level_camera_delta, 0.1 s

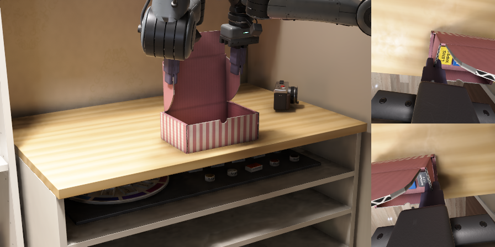R 133 351 1634, -6 99 10, 84 0 54, 2. L -41 351 1536, -6 99 11, 90 0 43, 2. Base. Camera 527, 0 29 96, 100 1 0

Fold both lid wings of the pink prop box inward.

R497503490507516504498 L509503498506484503498 B500500500
